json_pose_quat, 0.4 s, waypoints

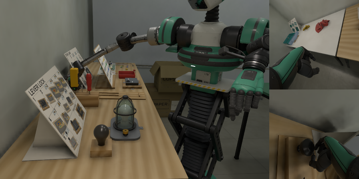R 256 -794 32, -35 -4 -94, -1 -100 5, 9, tips 17 30 106, 18 64 108, 6 43 74, -10 40 66, -21 39 59. L 459 258 240, 0 0 -100, -100 0 0, 15, tips 15 -26 125, 15 -68 126, 6 -43 74, -10 -40 66, -21 -39 59. Base. Camera 1096 363 488, -76 -58 -31, -62 79 4
{"right": {"position": [0.256, -0.794, 0.032], "rotation": [0.024, 0.984, -0.007, -0.176], "gripper": 0.009, "thumb": [0.017, 0.030, 0.106], "index": [0.018, 0.064, 0.108], "middle": [0.006, 0.043, 0.074], "ring": [-0.010, 0.040, 0.066], "little": [-0.021, 0.039, 0.059]}, "left": {"position": [0.459, 0.258, 0.240], "rotation": [0.000, -0.706, 0.708, 0.002], "gripper": 0.015, "thumb": [0.015, -0.026, 0.125], "index": [0.015, -0.068, 0.126], "middle": [0.006, -0.043, 0.074], "ring": [-0.010, -0.040, 0.066], "little": [-0.021, -0.039, 0.059]}, "base": [0.000, 0.000, 0.000]}

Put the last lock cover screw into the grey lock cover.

{"right": {"position": [0.255, -0.794, 0.032], "gripper": 0.003, "thumb": [0.017, 0.035, 0.106], "index": [0.018, 0.059, 0.108], "middle": [0.007, 0.044, 0.073], "little": [-0.022, 0.039, 0.058]}, "left": {"index": [0.015, -0.069, 0.126], "middle": [0.006, -0.044, 0.074], "ring": [-0.010, -0.041, 0.066], "little": [-0.021, -0.040, 0.059]}}
